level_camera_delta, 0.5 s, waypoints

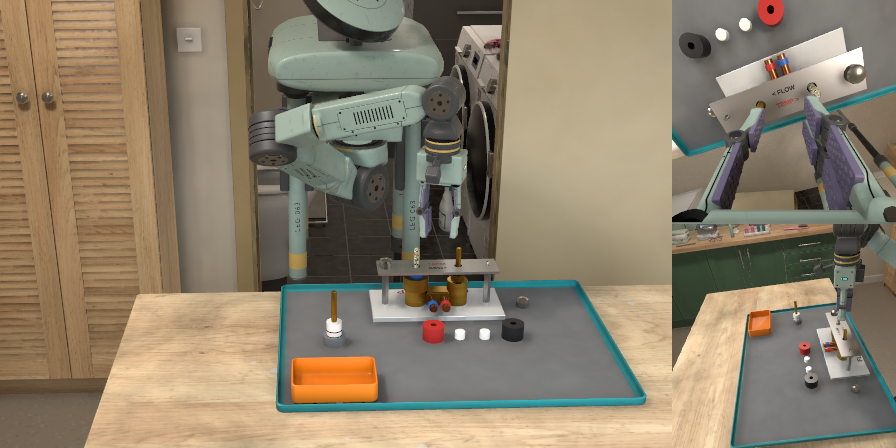R 192 704 1689, 1 100 0, -95 1 32, 40. Base. Camera 879, 0 38 92, 100 0 0

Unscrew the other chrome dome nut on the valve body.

R407523497500604500500 B500500500
